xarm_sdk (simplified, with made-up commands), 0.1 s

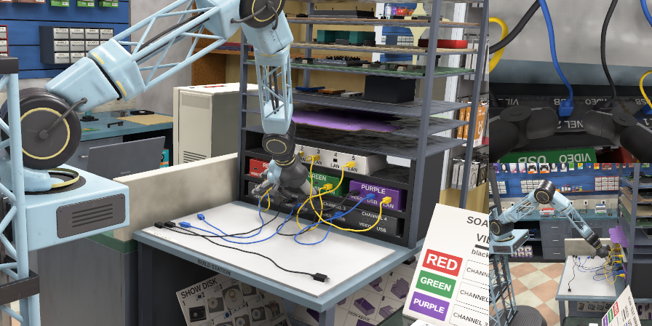R 896 57 80, 57 21 -80, -20 97 12, 21, tips 0 -23 157, 30 124 158, 0 21 160, -30 130 151. Base. Camera -443 -998 579, 71 67 -23, 69 -72 3
arm.set_servo_cartesian([896.0, 57.4, 80.0, 171.4, 36.4, -173.7])
arm.set_gripper_position(118)
arm.move_thumb(0.0, -23.3, 157.4)
arm.move_index(30.3, 124.0, 157.6)
arm.move_middle(0.0, 21.1, 160.2)
arm.move_ring(-30.3, 130.3, 151.2)
base.move(0.0, 0.0, 0.0)

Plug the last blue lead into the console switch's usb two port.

arm.set_servo_cartesian([892.0, 56.0, 82.8, 170.5, 36.2, -173.7])
arm.set_gripper_position(121)
arm.move_thumb(0.0, -23.8, 157.6)
arm.move_index(30.3, 124.0, 157.9)
arm.move_middle(0.0, 21.3, 160.2)
arm.move_ring(-30.3, 129.3, 151.2)
